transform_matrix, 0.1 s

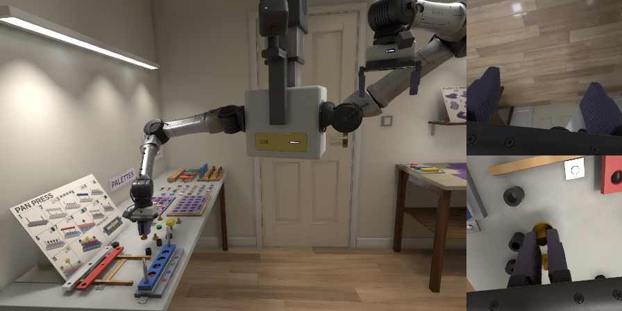R 373 -481 851, 15 5 -99, 36 -93 1, 11. L 342 336 1347, 0 0 -100, 0 -100 0, 94. Base. Camera 1069 288 1333, -88 -44 -19, -44 90 -5
right matrix: 0.922 0.358 0.147 0.373 0.354 -0.934 0.051 -0.481 0.156 0.005 -0.988 0.851; gripper: 0.011
left matrix: 1.000 0.001 0.000 0.342 0.001 -1.000 0.000 0.336 0.000 0.000 -1.000 1.347; gripper: 0.094
base: 0.000 0.000 0.000

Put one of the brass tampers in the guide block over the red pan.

right matrix: 0.922 0.358 0.147 0.406 0.355 -0.934 0.051 -0.441 0.155 0.005 -0.988 0.872; gripper: 0.008
left matrix: 1.000 0.001 0.000 0.342 0.001 -1.000 0.000 0.336 0.000 0.000 -1.000 1.348
